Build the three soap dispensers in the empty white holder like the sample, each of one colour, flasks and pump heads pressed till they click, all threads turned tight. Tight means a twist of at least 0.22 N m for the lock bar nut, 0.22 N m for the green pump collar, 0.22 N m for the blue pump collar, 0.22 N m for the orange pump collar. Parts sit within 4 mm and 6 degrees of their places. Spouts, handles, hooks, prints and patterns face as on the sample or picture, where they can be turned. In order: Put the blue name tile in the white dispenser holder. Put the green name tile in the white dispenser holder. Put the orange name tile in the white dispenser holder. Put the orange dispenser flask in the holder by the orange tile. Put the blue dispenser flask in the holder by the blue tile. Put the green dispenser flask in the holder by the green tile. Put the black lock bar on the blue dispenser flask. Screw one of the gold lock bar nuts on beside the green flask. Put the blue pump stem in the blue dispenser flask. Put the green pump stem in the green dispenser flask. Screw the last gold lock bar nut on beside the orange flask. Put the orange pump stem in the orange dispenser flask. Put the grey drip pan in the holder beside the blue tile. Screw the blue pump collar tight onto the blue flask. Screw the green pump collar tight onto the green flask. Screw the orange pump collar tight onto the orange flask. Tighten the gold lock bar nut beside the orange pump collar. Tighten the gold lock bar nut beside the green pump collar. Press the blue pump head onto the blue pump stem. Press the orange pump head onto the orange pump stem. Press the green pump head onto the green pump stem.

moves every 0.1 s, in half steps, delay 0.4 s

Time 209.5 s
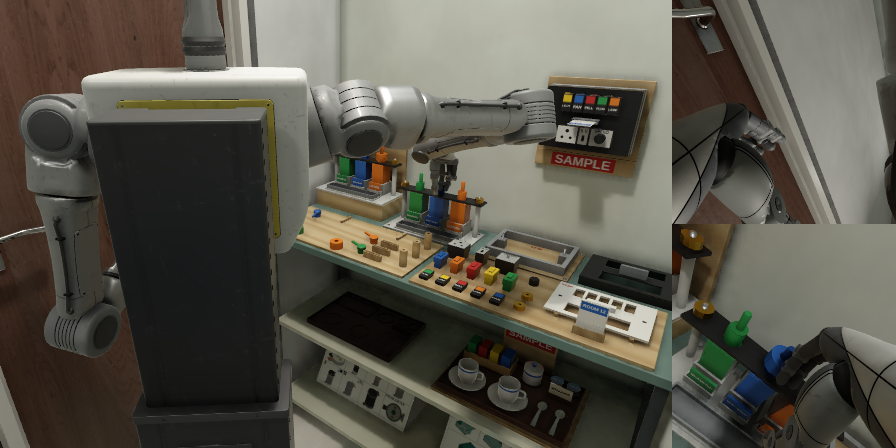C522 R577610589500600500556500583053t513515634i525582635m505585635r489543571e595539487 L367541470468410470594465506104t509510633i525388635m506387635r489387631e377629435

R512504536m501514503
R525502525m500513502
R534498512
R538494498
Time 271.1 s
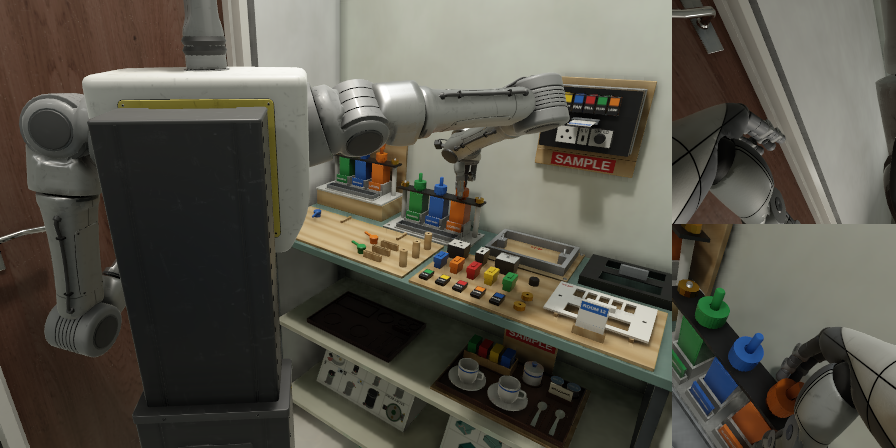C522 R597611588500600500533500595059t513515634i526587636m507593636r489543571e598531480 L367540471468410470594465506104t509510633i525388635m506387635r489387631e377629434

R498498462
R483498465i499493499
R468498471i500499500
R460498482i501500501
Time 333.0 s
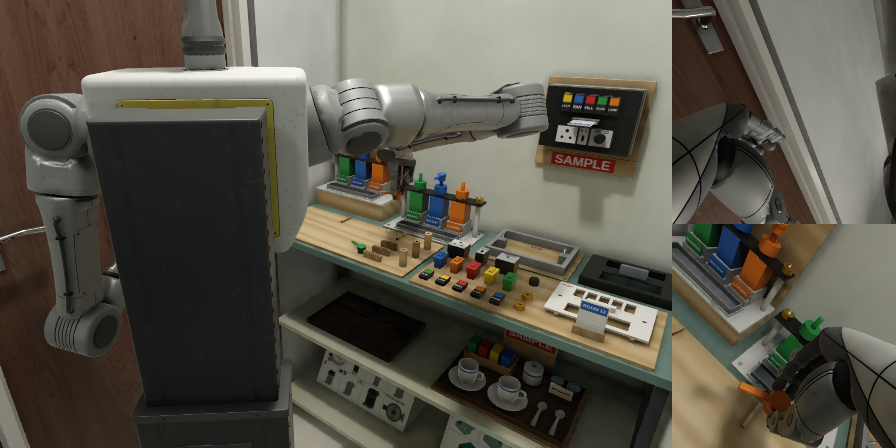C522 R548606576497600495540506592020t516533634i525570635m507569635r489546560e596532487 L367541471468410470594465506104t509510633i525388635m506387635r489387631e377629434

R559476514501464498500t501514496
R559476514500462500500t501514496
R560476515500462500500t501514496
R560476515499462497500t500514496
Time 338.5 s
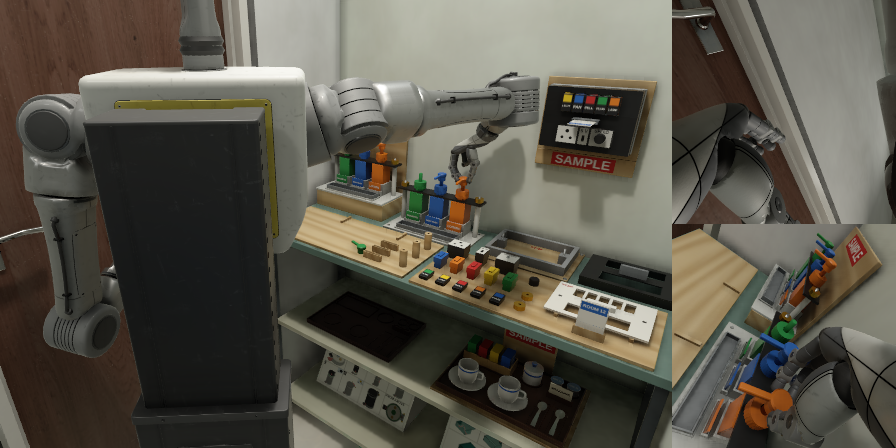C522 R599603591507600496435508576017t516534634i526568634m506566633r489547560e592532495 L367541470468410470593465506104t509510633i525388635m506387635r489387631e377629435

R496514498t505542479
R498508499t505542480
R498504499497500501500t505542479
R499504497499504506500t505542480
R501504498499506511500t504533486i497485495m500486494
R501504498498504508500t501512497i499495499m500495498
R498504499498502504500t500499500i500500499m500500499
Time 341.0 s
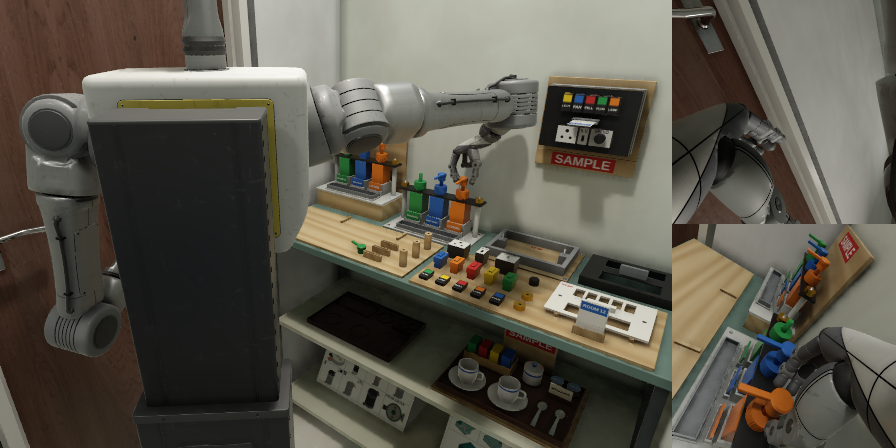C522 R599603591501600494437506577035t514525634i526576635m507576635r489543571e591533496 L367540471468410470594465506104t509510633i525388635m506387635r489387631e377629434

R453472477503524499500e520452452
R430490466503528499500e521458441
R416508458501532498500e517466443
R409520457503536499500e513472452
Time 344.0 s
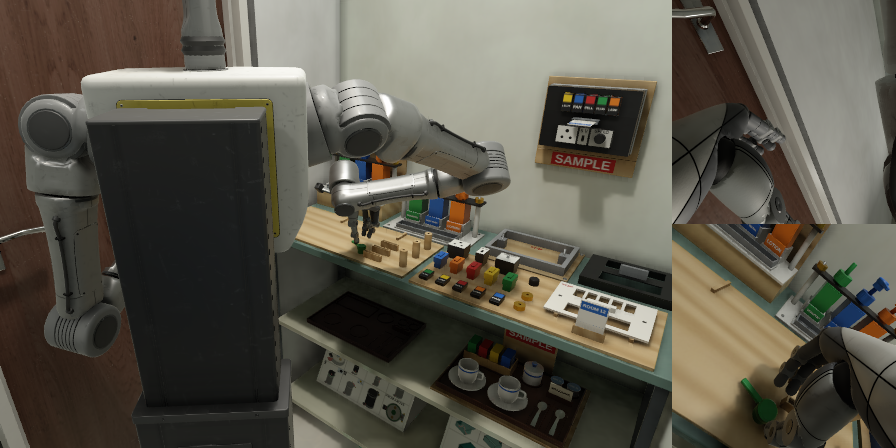C522 R518634554500600501561499579038t514524634i526578635m507578635r489543571e582569497 L367541471468410470594465506104t509510633i525388635m506387635r489387631e377629435

hold
R498500499
R498508499500502500500e497500505
R498516499497502501500
R498520499
R499522497t500502500i500499500m500498500
R499522497t501505500i500496500m500495500
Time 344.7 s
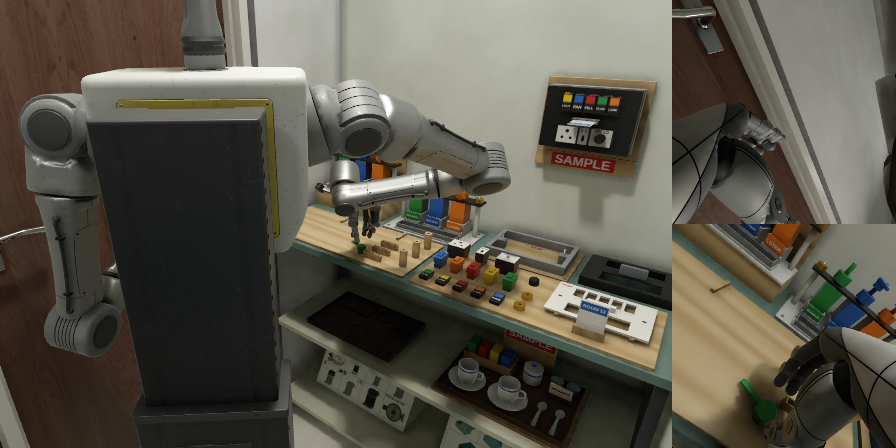C522 R518635554500600501561499579038t514524634i526578635m507578635r489543571e582568498 L367541471468410470594465506104t509510633i525388635m506387635r489387631e377629435

R499518497t501505500
R498510499t501505500i500496500m500495500
R498502499t501504500i500496500m500495500
Rt501504500i500496500m500495500
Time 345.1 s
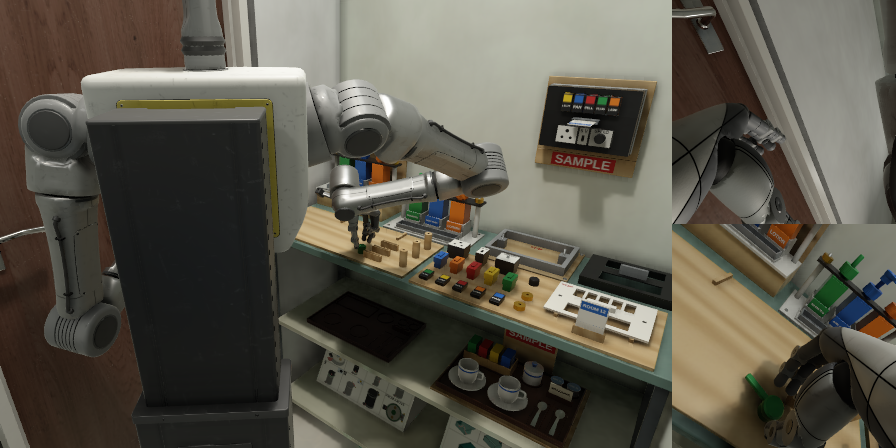C522 R518639554500600499562501579037t514524634i526577635m507577635r489543571e581570498 L367541471468410470594465506104t509510633i525388635m506387635r489387631e377629435

Rt501504500i500496500m500495500
Rt500499500i500496500m500500499
Rt500502499i500499500m500498499
R498494499t501509498i499498499m500496498r500500499
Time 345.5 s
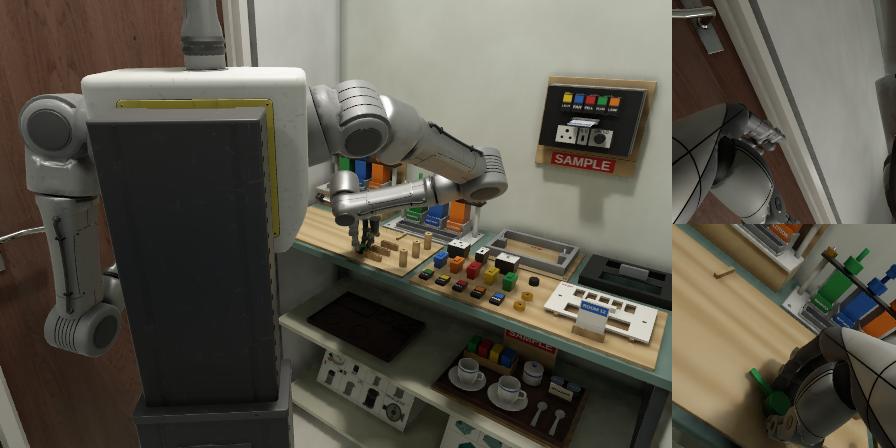C522 R518642554500600499562501579026t515530634i526572635m507571635r489543571e581572497 L367541471468410470594465506104t509510633i525388635m506387635r489387631e377629435

R500478500500494500500t501515496i499496498m500494498r500500497
R504458505500488500500t501511498i499496499m500495499
R519442520500478500500t501509498r500500497e529438498
R534434537500468500500t500509498r500500497e540416490
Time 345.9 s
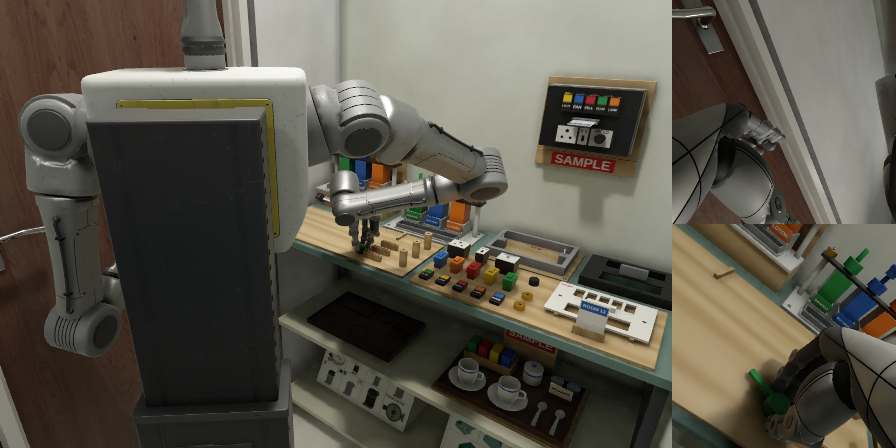C522 R518642554500600499562501579024t515529634i526569636m507569635r489543571e581572497 L367541471468410470594465506104t509510633i525388635m506387635r489387631e377629435

R545436550500462500500t501510498i499495499m500494498r500500497e539412483
R550444555500462500500t501511497i499494498m500493497r500500497e536418476
R552448558502462501500t501513496r500501497e530424475
R554448559502462501500t501514496i499494498r500501497
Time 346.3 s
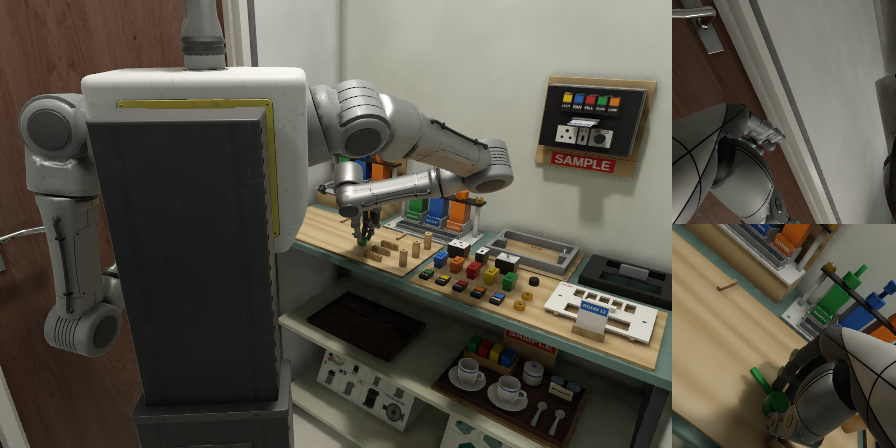C522 R520634556500600499554501584021t516532634i525570635m507569636r489543568e584564497 L367541471468410470594465506104t509510633i525388635m506387635r489387631e377629434

R554448559502462501500t501514496r500501497
R553448561502462501500t501513496r500501498
R553450561502462501500t501513496
R554450559500462500500t501513496r500502499
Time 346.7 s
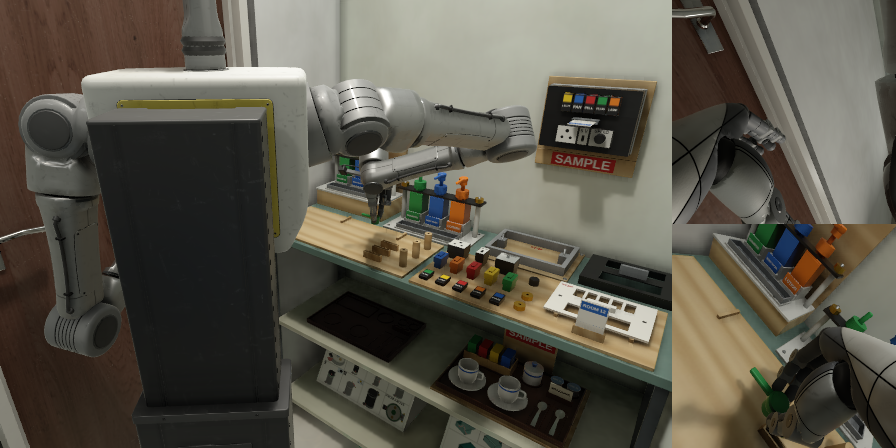C522 R530622568500600499528501596021t515532634i525570635m507568635r489543564e592547493 L367541471468410470594465506104t509510633i525388635m506387635r489387631e377629435

R554450559500462500500t501513496
R554448559502462501500t501513496m499493497
R554448559503462499500t500513496
R556448560501462498500t500513496
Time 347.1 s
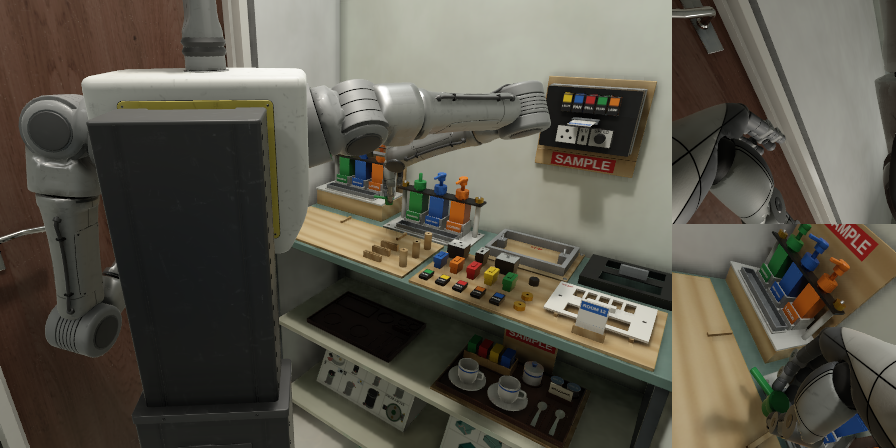C522 R542612582500600499500501600020t516532634i525570635m507568635r489545561e594534490 L367541471468410470594465506104t509510633i525388635m506387635r489387631e377629435

R554450559501462498500t500513497
R551452557500462500500t500513497
R549458557500464500500t500513497
R543468551501466498500t500513496
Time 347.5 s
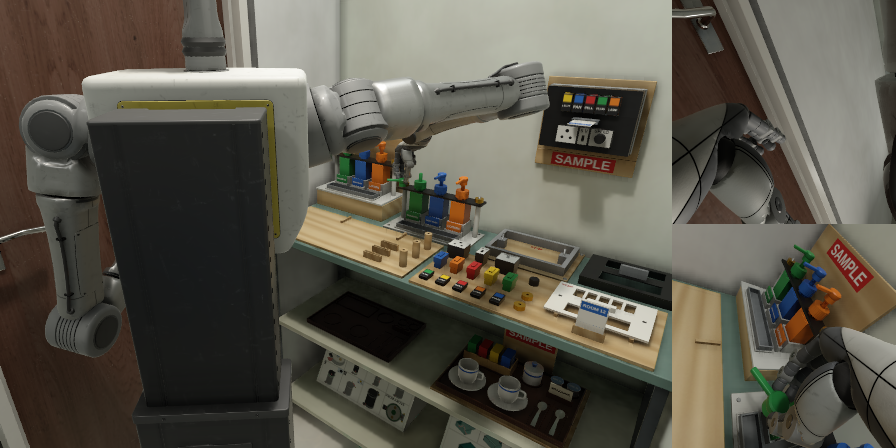C522 R555601597500600499468501595020t516532634i525570635m506568635r489546560e592524495 L367541471468410470594465506104t509510633i525388635m506387635r489387631e377629435

R529490534501474498500t500513496
R517508519501484498500t500513496
R508510507501492498500t500513496
Rt500513497
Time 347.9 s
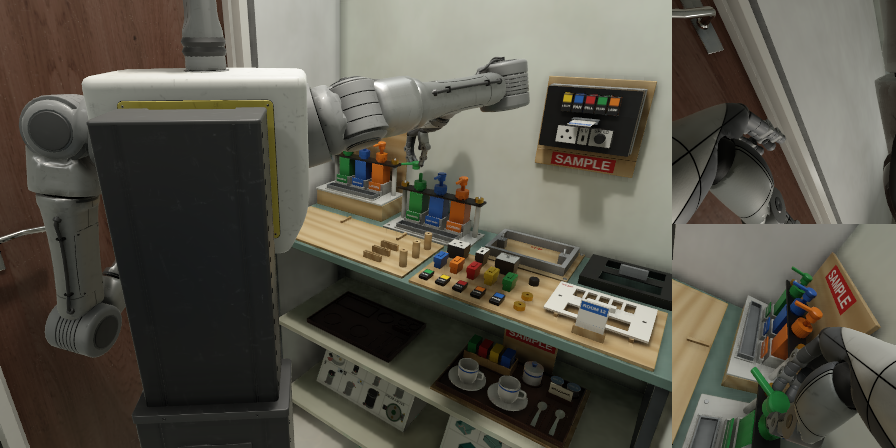C522 R565592609500600499446501584020t516532634i525570635m506568635r489546560e587525503 L367541471468410470594465506104t509510633i525388635m506387635r489387631e377629435

Rt500513497
Rt500513497
Rt499513496
Rt499513496
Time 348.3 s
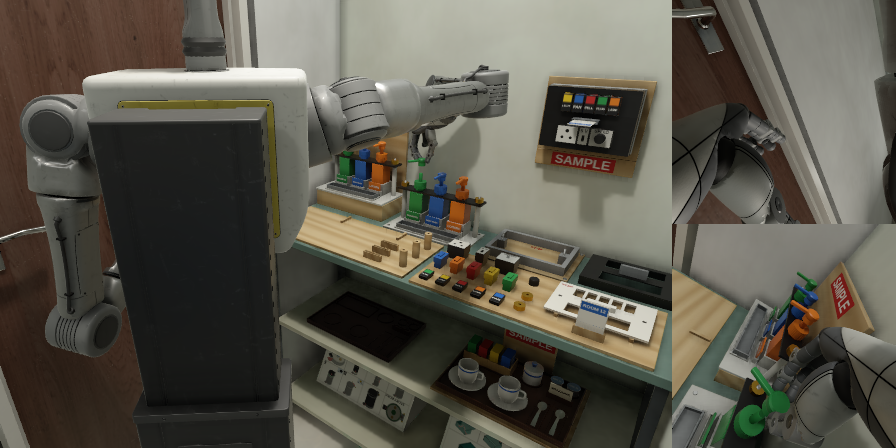C522 R570593614500600500435500576020t516532634i525570635m506568635r489546560e581529511 L367541471468410470594465506104t509510633i525388635m506387635r489387631e377629435

Rt499513496
R496496495t499513496
Rt499513496
Rt499513496
Rt499513496
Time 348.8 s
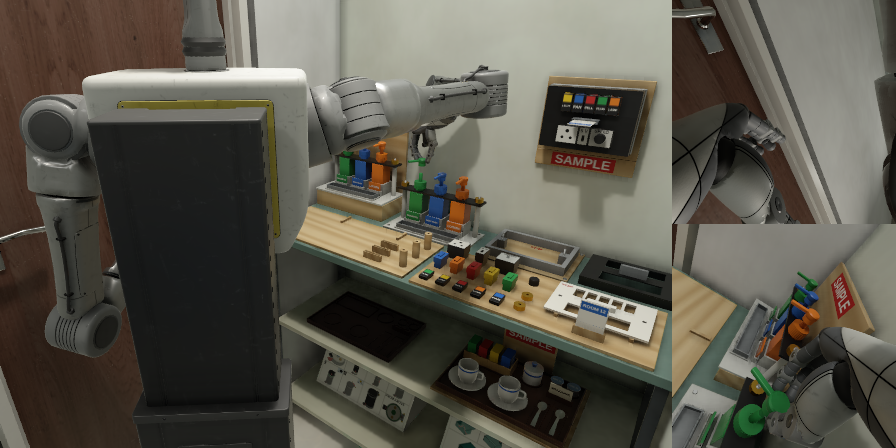C522 R570593614500600500435501576020t516532634i525570635m506568635r489546560e581529511 L367541471468410470594465506104t509510633i525388635m506387635r489387631e377629435

Rt499513497
R498502499500496500500t499513497
R500512500503488504500t499513497
R498520499503488504500t499513496
R498526499502494501500t498513496
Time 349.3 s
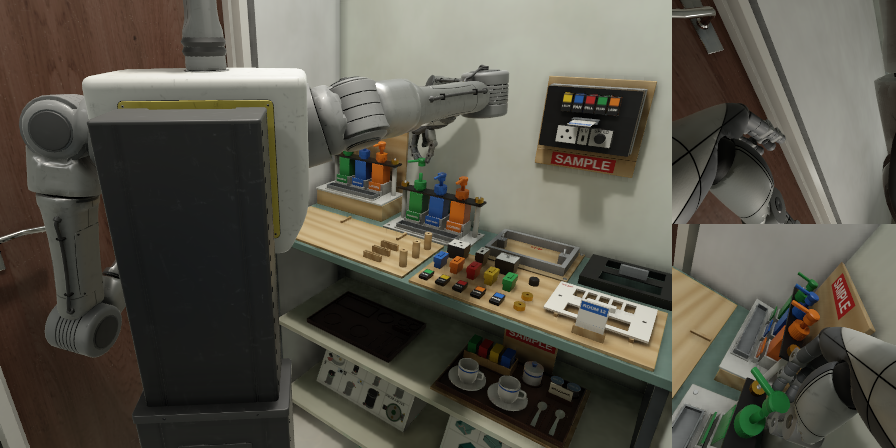C522 R570593614500600500435501576020t516532634i525570635m506568635r489546560e581529511 L367541471468410470594465506104t509510633i525388635m506387635r489387631e377629435

R499522497t498513496
R497518496t498513496
R497512496500500500500t498513496
Rt498513496
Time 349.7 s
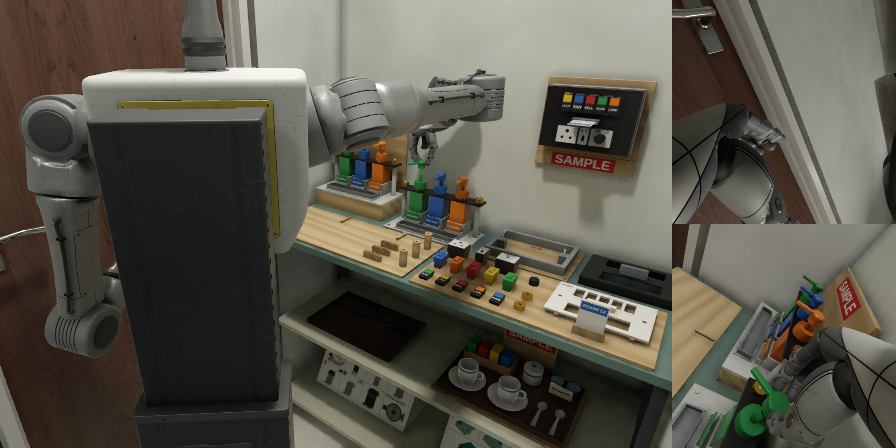C522 R570595615499600501430499572020t516532634i525570635m506568635r489546560e580532513 L367541471468410470594465506104t509510633i525388635m506387635r489387631e377629435

Rt498513497
Rt498513497i500494499
Rt498513497
R497502496t499524492i499489497m500488495r500500501
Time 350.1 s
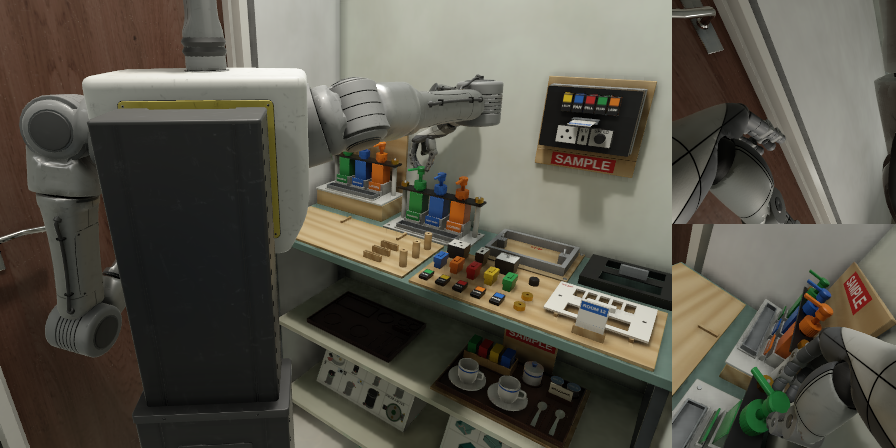C522 R570600615498600501430498571020t516532634i525570635m506568635r489546560e579535513 L367541471468410470594465506104t509510633i525388635m506387635r489387631e377629435

R497508496t502537483i497482493m500482491
R499514497t503541480i497480492m499480490
R499518497t503541480i497479492m499479490r500500499e491506511
R497522496t502540481
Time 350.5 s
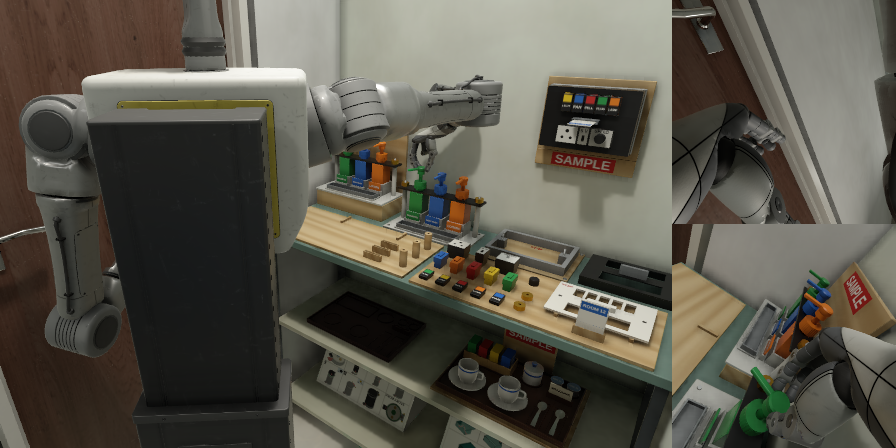C522 R570600615498600501430498571020t516532634i526569635m506568635r489546560e579535513 L367541471468410470594465506104t509510633i525388635m506387635r489387631e377629435

R496526498t502539481i496479492
R498530499t505541480m500480491
R498534499t505541480
R496530498t505541480
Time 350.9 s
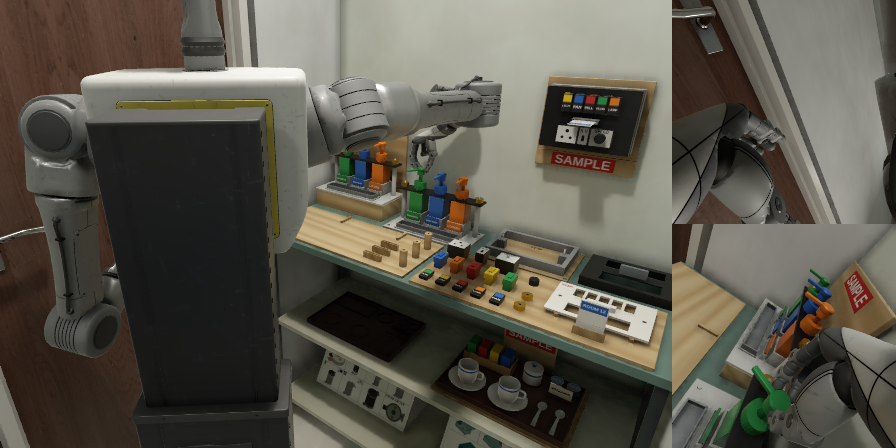C522 R570601615498600501430498571017t516534633i527569635m505566634r489546561e579535514 L367541470468410470593465506104t509510633i525388635m506387635r489387631e377629435

R493522496t505541480
R493520496t505541480
R493520496t505541480
Rt505541480
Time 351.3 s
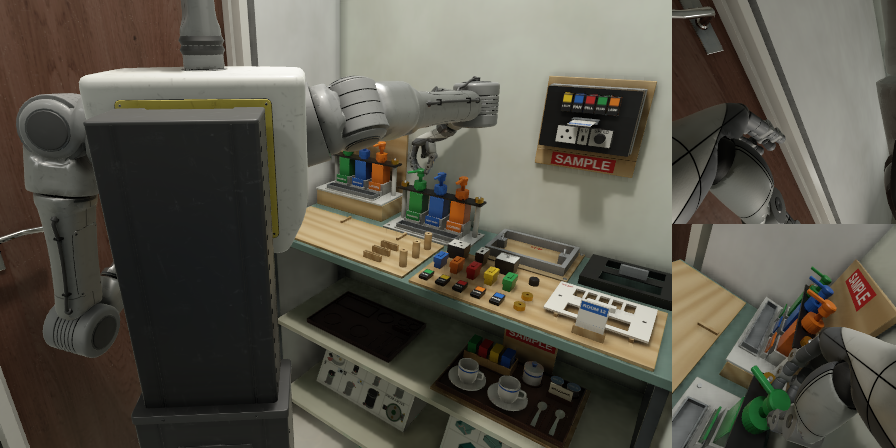C522 R570602615498600502430498571017t516534633i527569635m506567634r489546560e578536514 L367541470468410470593465506104t509510633i525388635m506387635r489387631e377629435

Rt505541480
Rt505541480
R495516497t505541480
R496508498t505541480
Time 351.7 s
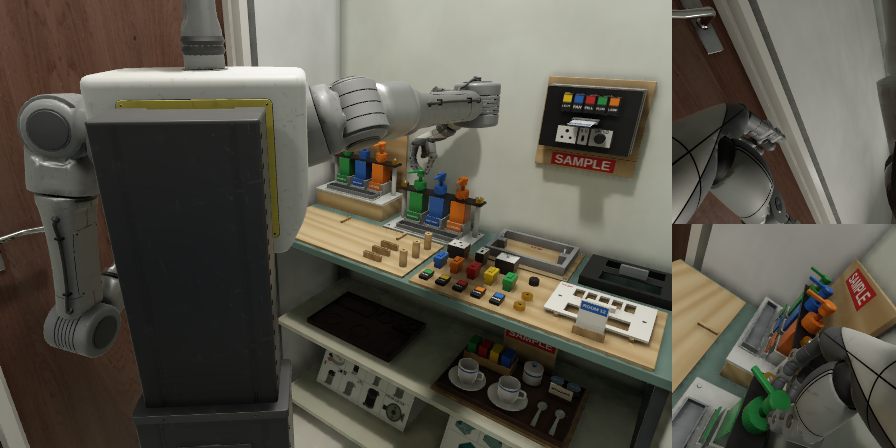C522 R570602615499600502430498572017t516534634i527568635m506567634r489546560e578536514 L367541470468410470594465506104t509510633i525388635m506387635r489387631e377629435

R498504499t502522492i498489497m500489496
R499504497t500500499i500499500m500499500
R497504496t500499500i500501500m500501500
hold
Rt500501500i500501500m500501500
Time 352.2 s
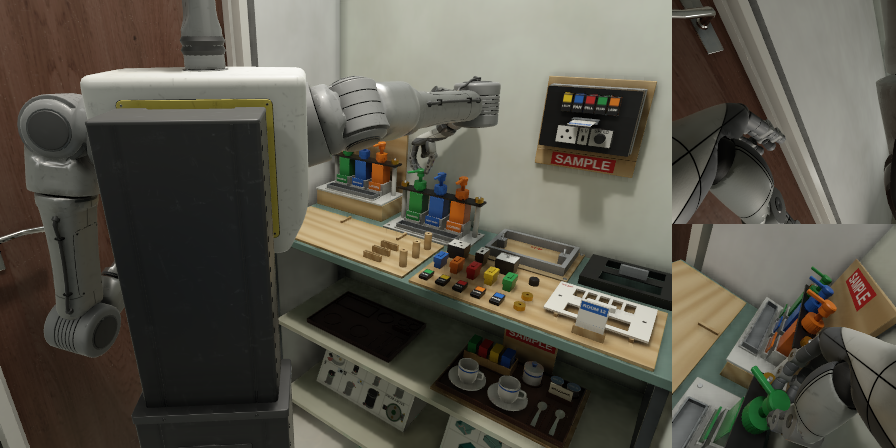C522 R570602615498600501430498571017t516534634i527569635m506567634r489546560e578535514 L367541471468410470594465506104t509510633i525388635m506387635r489387631e377629435

Rt500501500i500501500m500501500
Rt499496500i500505500m500505500r500500501
Rt499492500i499508500m500509500r500498505
Rm501509500r500497507
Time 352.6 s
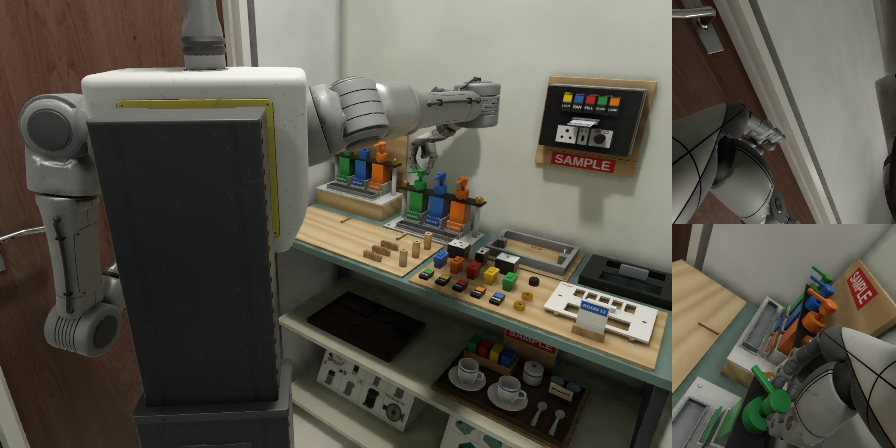C522 R570603615498600501430498571022t515531634i527570635m506568635r489546560e578536514 L367541471468410470594465506104t509510633i525388635m506387635r489387631e377629434

Rt499496500i499503500m501504500r500497507
Rt500500501i499499500r500499506
Rt500501500r500500504
Rt500501500
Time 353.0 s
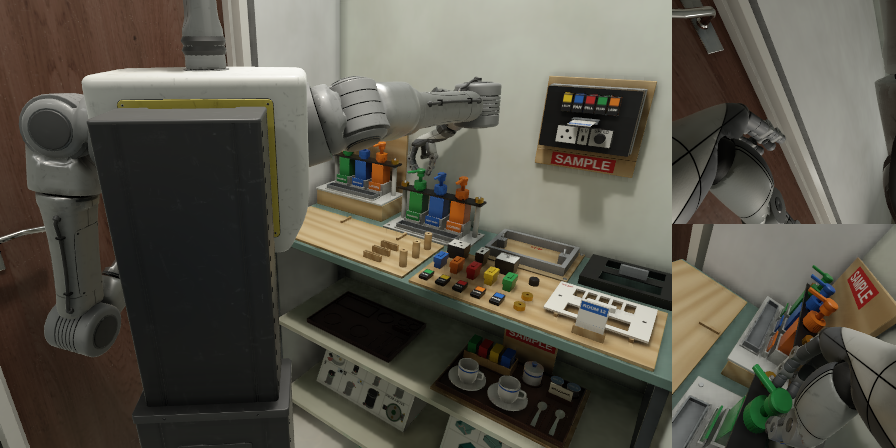C522 R570603615498600501430498571033t515526634i527577635m506575635r489545563e579536514 L367540471468410470594465506104t509510633i525388635m506387635r489387631e377629434

hold
R498494499r500500501
hold
R496488498
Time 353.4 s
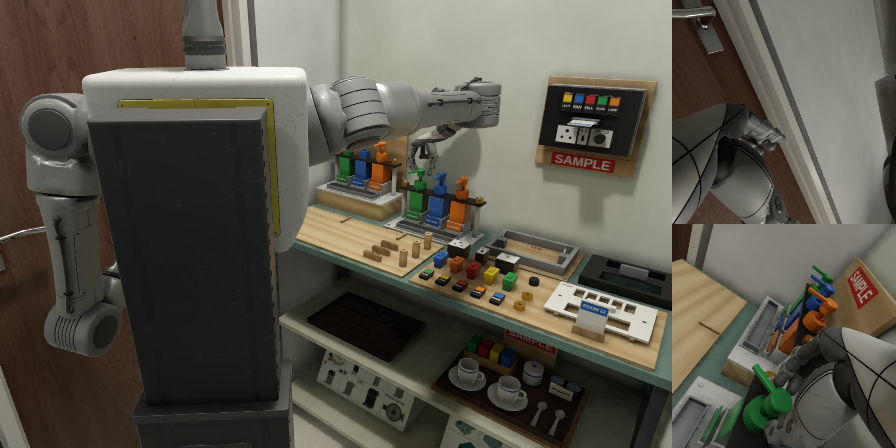C522 R570603615498600501430498571036t514525634i526577635m507577635r489543571e579536514 L367540471468410470594465506104t509510633i525388635m506387635r489387631e377629434

R497476496
R497472496500502500500t500499500i500501500
R497478496500508500500
R496486498498518499500
R496492500498526499500
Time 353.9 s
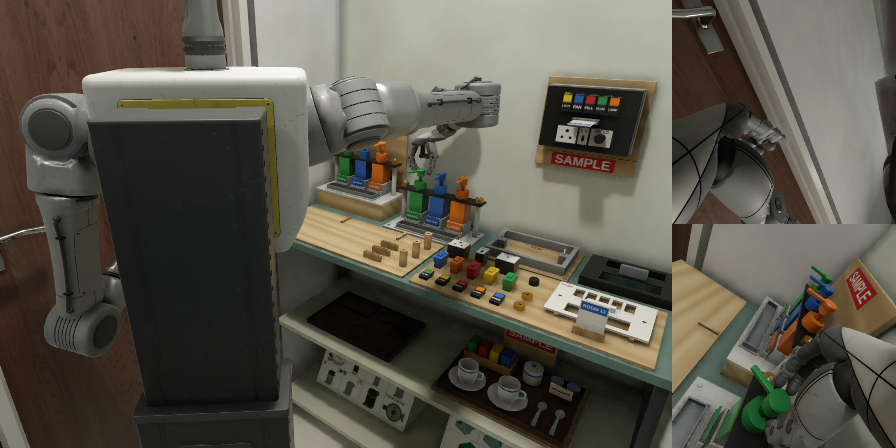C522 R570602615498600501430498571036t514525634i525577635m507577635r489543571e579535514 L367541471468410470594465506104t509510633i525388635m506387635r489387631e377629434

R494494499501530498500
R495496497501530498500e512480486
R495496497500524500500
R494498499500516500500
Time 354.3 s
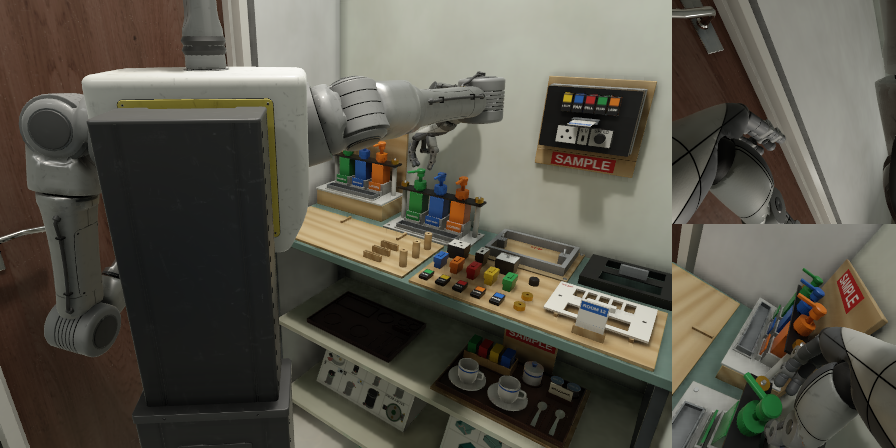C522 R570598615499600500437499578037t514524634i526578635m507577635r489543571e581532511 L367541471468410470594465506104t509510633i525388635m506387635r489387631e377629434

R496498498501510498500
hold
hold
R497498496500500500500
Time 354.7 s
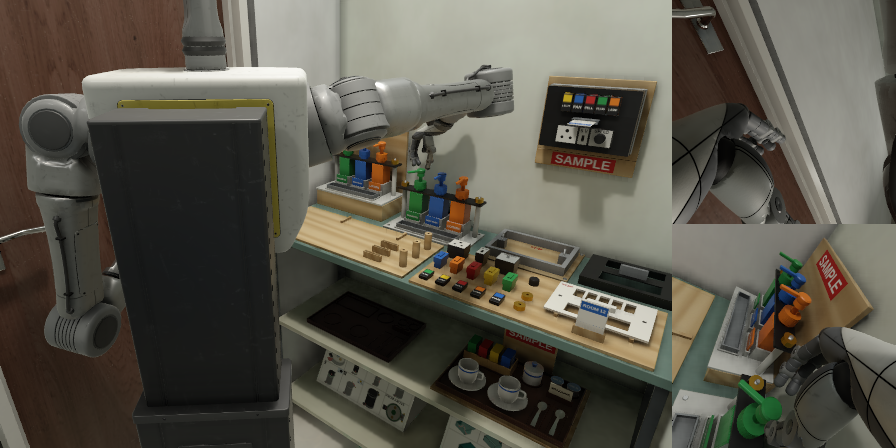C522 R569597615499600500453500588037t514524634i526578635m507577635r489543571e583528508 L367541471468410470594465506104t509510633i525388635m506387635r489387631e377629434

hold
R498502499
R499510497498500499500
R500516496
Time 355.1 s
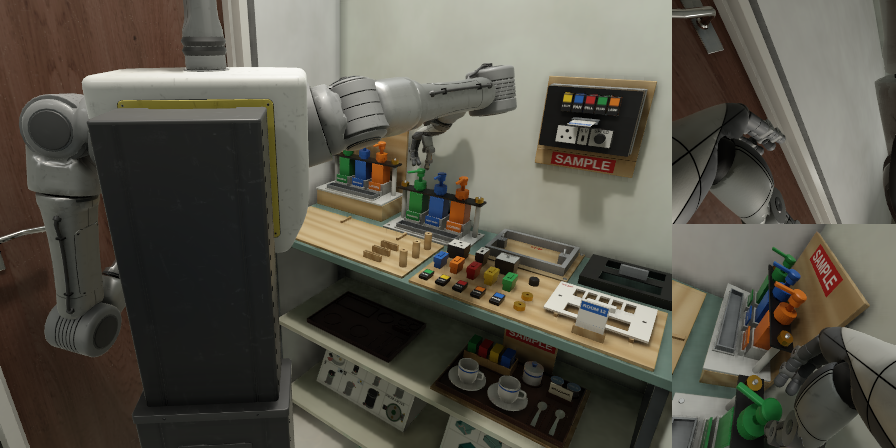C522 R569597615500600500456500590037t514524634i526578635m507577635r489543571e584527508 L367541471468410470594465506104t509510633i525388635m506387635r489387631e377629434

R501516494
R498512495
R497504496500500500500
hold
hold
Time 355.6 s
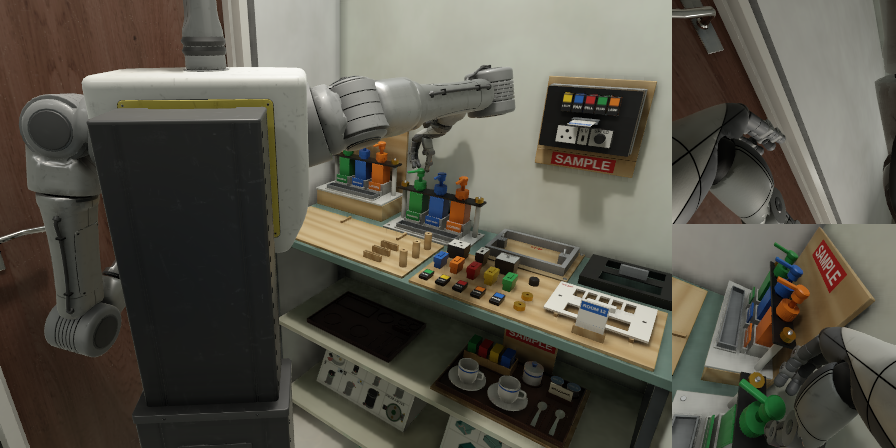C522 R570600615500600499456501590037t514524634i526578635m507577635r489543571e583529508 L367541471468410470594465506104t509510633i525388635m506387635r489387631e377629434

Rt500503500i500497500m500498500
Rt501506500i500494500m500494500
Rt502510500i500491500m500491500
Rt502510500i500490500m500490500
